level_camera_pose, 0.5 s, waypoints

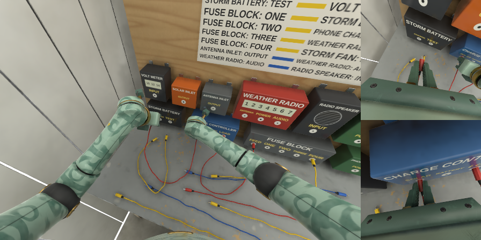R 99 598 468, 20 82 54, 94 0 -33, 11. L -123 459 414, 8 82 57, 99 0 -15, 11. Base. Head 0 47. Camera 1477, 0 74 68, 100 0 0
R525649367520582554594500467011 L469615354508582557599500485011 B500500500 E500500

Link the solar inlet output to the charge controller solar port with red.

R525649367519582554594500467023 L469615353508582557599500485000
